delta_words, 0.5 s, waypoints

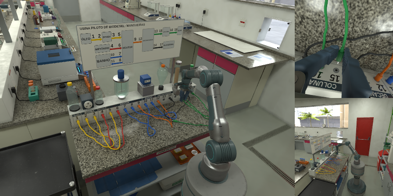R 330 882 1324, -2 100 5, -89 0 -45, 15. Base. Camera 962, 2 55 83, 100 -4 0

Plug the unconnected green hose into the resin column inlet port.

R left 22 down 27 away 36 tipnear 1 close 15 B500500500
